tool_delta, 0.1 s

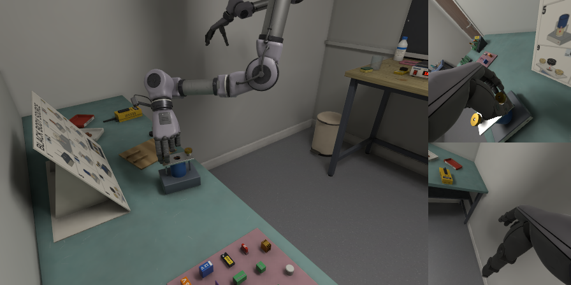R 11 270 1564, 0 100 0, -97 0 26, 96, tips 15 -12 123, 26 105 124, 5 106 125, -16 106 122, -40 102 103. L -168 442 677, -1 100 0, -23 -1 97, 32, tips 15 -23 124, 23 -70 125, 5 -70 125, -11 -40 66, -27 -38 59. Base. Camera 564, -1 51 86, 100 2 0

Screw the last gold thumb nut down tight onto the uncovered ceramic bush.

R500499500500500500500 L498500500500499497501t500500500i500500500m500499499r500500500l500500500 B500500500
